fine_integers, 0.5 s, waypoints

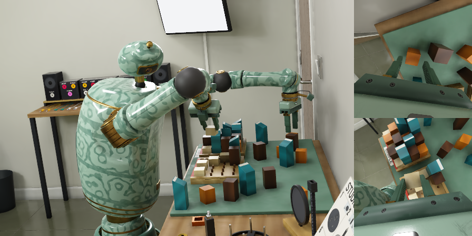R 377 62 177, 11 52 -85, 98 -20 0, 37. L 686 319 86, 0 0 -100, -49 -87 0, 54. Base. Camera 608 -1713 638, -19 95 -23, 98 17 -10
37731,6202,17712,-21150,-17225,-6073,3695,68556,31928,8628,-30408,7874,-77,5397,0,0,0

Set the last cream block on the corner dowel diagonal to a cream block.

33819,7790,10341,-19013,-19110,-5420,2707,68593,31922,8608,-30411,7877,-75,5397,1,-8,-1
